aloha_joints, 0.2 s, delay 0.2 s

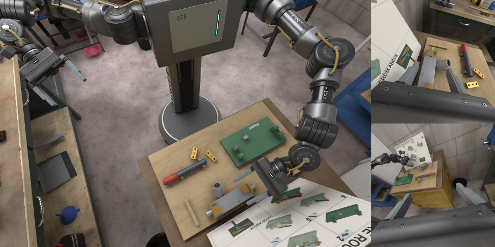R joints 91 138 -65 137 -43 37 -75, 254 -487 301, 76 42 -50, 36 -91 -21, 110. L joints 89 11 -107 58 -20 33 -104, 697 -46 109, 11 -82 -56, -99 -14 0, 68. Torso joints 701. Camera 719 -231 752, -45 12 -89, 32 95 -4
[1.545, 0.201, -1.865, 1.010, -0.354, 0.570, -1.816, 0.61, 1.587, 2.410, -1.134, 2.386, -0.752, 0.649, -1.315, 1.00, 0.701]

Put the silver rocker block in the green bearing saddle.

[1.499, 0.135, -1.891, 0.876, -0.334, 0.617, -1.841, 0.61, 1.587, 2.410, -1.134, 2.386, -0.751, 0.649, -1.315, 1.00, 0.701]
